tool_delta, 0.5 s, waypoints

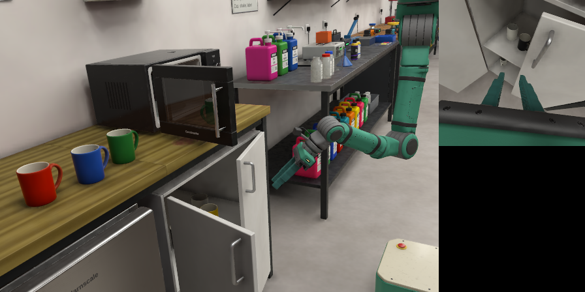R 158 619 1295, -70 71 6, 9 0 100, 36. Camera 1380, -3 33 94, 100 8 0

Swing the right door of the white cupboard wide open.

R527565562487500513500
